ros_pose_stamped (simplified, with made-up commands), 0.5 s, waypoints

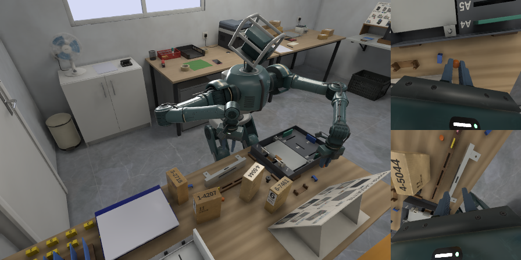R 293 -314 988, -1 0 -100, -76 -65 0, 30. L 526 122 856, 1 0 -100, 33 95 1, 15. Base. Camera 879 -807 1673, -70 38 -61, 49 87 -2
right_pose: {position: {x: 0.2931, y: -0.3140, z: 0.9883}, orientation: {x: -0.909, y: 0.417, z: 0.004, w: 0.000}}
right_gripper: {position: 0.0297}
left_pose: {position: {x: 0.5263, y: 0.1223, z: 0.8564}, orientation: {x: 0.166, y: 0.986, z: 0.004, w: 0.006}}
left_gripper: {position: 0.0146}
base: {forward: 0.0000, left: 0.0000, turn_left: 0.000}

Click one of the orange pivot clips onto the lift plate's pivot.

left_pose: {position: {x: 0.4694, y: 0.1174, z: 0.8615}, orientation: {x: -0.004, y: 1.000, z: 0.002, w: 0.005}}
left_gripper: {position: 0.0000}
base: {forward: -0.0001, left: -0.0001, turn_left: 0.000}
